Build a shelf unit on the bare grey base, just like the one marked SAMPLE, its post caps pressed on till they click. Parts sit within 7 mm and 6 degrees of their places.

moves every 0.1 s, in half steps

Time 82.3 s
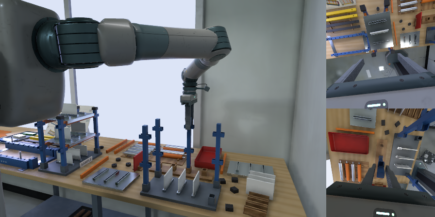C509 R534570525500600500461500408037e544474444 L352509541500600500594500465128e282417497

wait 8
R497498497
hold
hold
R497474497
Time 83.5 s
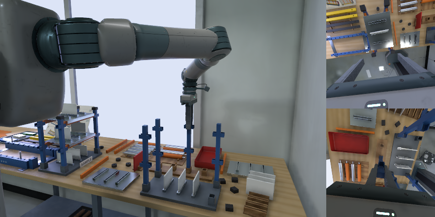C509 R534570525500600500461500408022e544474444 L353509541500600500594500465128e282417497

R499448498
R498418499e496456499
R499404498e498450493
R499412487
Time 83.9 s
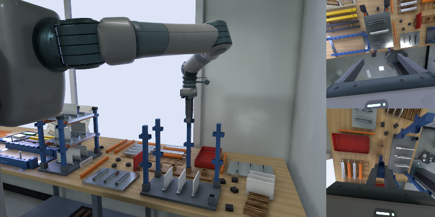C509 R534560525500600500461500408022e544469443 L352509541500600500594500465128e282417497

R502424471
R507434438
R511436401500498500500
R513436364
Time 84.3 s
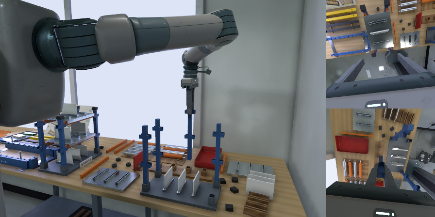C509 R535549517501600500461500408022e548463433 L352509541500600500594500465128e282417497

R513436342
R514446325e543492338
R517464320499498502500
R523494322498498501500
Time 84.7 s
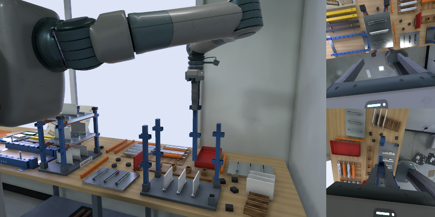C509 R538539490501600501462501408022e555461407 L353509541500600500594500465128e282417497

R534524327498498501500
R543550340498498501500
R548562358
R543562385498498499500
